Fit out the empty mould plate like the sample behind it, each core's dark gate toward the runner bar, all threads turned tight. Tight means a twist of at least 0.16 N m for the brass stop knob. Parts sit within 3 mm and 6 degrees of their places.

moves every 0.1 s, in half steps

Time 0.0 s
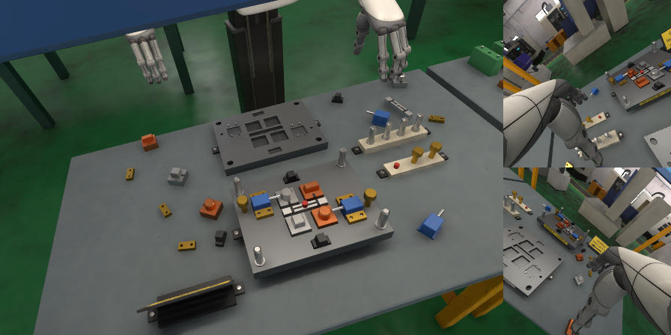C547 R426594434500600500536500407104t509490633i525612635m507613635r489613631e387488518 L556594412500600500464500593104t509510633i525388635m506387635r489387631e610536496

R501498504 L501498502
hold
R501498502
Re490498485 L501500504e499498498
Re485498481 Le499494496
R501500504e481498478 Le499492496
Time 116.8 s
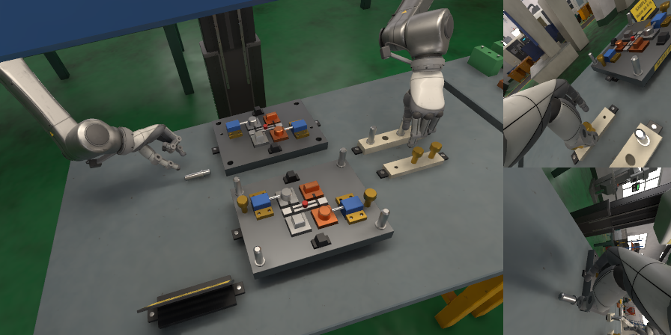C547 R432644395562578493512500599021t514525634i517576636m507547580r489543572e358541412 L584635393499600500509500600028t514480634i516418636m507453580r489457571e614567501

R517522484499468483500 L592516498499508498500
R517522486501468484500 L571512500499506498500
R516520488500470485500 L546508501500504500500
R514516489500478487500 L522502502500502500500
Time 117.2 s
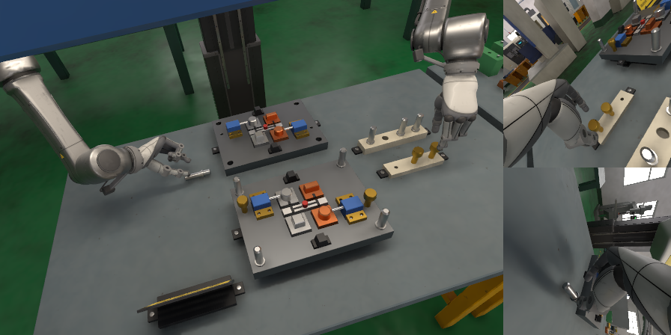C547 R437649393572569509488499599021t514525634i517576636m507547580r489543572e368550408 L600638393500600500514500599028t514480634i516418636m507453580r489457571e617561501

R508510494500486492500 L506498502
R502504499501492496500
hold
hold
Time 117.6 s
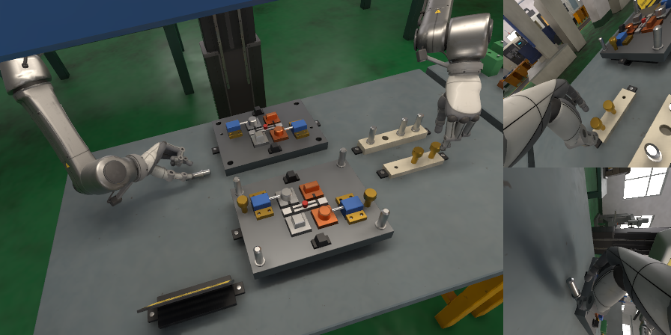C547 R438650392574566515481499598021t514525634i517576636m507547580r489543572e372554406 L601638393500600500514500599028t514480634i516418636m507453580r489457571e617560501

L499498502
hold
hold
R499500502 L498498501
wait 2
L498500501t500499500i500501500
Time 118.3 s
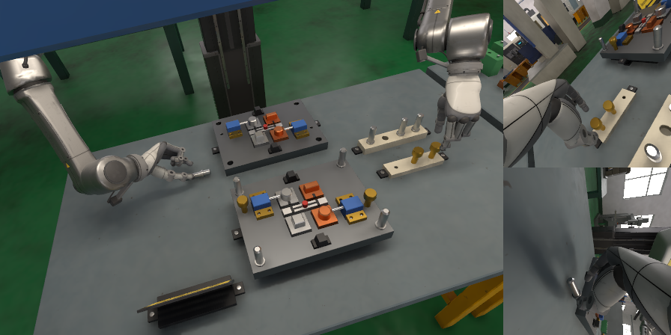C547 R438650392574566515481499598021t514525634i517576636m507547580r489543572e373554406 L601638393500600500514500599028t514480634i516418636m507453580r489457571e617560501

L498508501t501496500i500505500
L498516499t501495500i500506500
L498522499t501495500i500506500
L498524501t501495500i500506500
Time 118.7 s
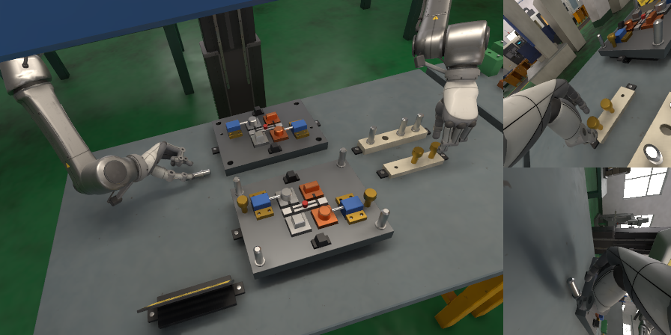C547 R438650392574566515481499598021t514525634i517576636m507547580r489543572e373554406 L600643392500600500514500599020t514475634i517424636m507453580r489457571e616563500

L499520502t501495500i500506500
L498512501t501495500i500506500
Lt501495500i500506500
Lt501495500i500506500
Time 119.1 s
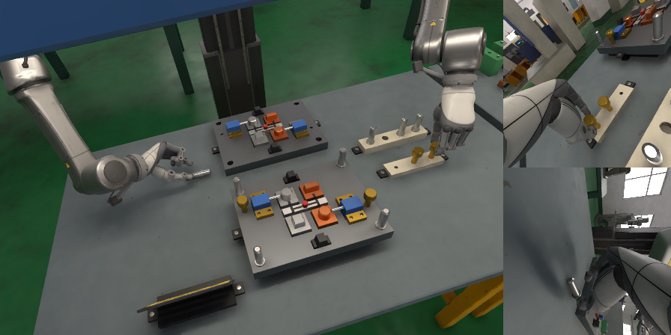C547 R438650392574566515481499598021t514525634i517576636m507547580r489543572e373554406 L600645392500600500514500599012t515470635i517431636m507453580r489457571e615565500

Lt500498500i500507500
Lt501493498i501508498
Lt502480493i503520492m500500497r500500497
Lt504468487i506530486
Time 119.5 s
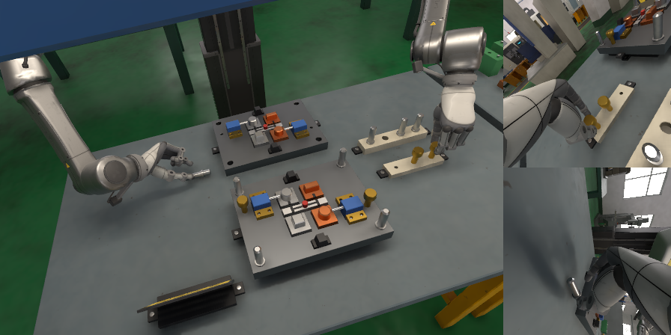C547 R438650392574566515481499598021t514525634i517576636m507547580r489543572e373554406 L600645392500600500514500599009t515469634i517434636m507453578r489457570e615565500

L499496502t504466486i506532485m500500496r500500497
L499486504t504465486m500500497r500500497
R498498501 L494472505t503466486i506532484m500500497r500500497
L481452507t504466486m500500497r500500497
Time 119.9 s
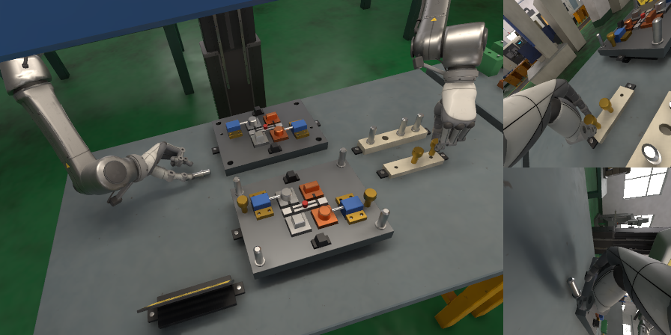C547 R438650391574566515481499598021t514525634i517576636m507547580r489543572e372554406 L600641392500600500514500599008t516468634i518434636m507452575r489457566e616563500

L464436510t504466486m500500497r500500497
L446436515t504466486m500500497r500499497
L428446519t504466486m500500497r500499497
L414468523t504466486m500500497
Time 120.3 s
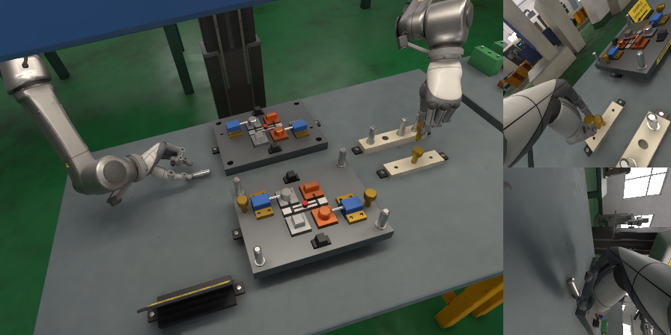C547 R438650392574566515481499598021t514525634i517576636m507547580r489543572e372554407 L587629396500600500514500599008t516468634i518434636m507452571r489456562e618560503

L403488526t504466486m500500497r500499498e487526494
L396496528t504466486m500499497
L394498529t504466486r500499499
L396500528t504466486r499498499
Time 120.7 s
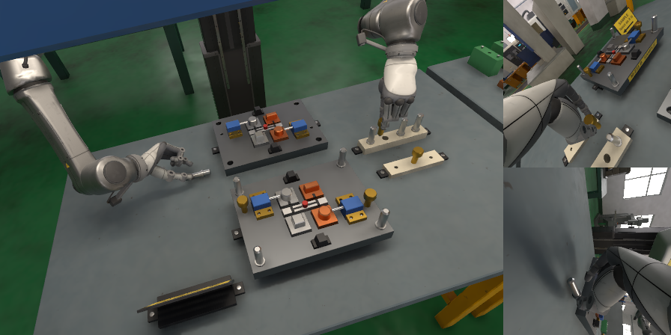C547 R438650392574566515481499598021t514525634i517576636m507547580r489543572e373554406 L564628401500600500514500599009t516468634i518434636m507451568r489455561e614568503

L396500528t504466486
L396500528t504466486
L396498528t504466486
L394498529t504466486e456548466
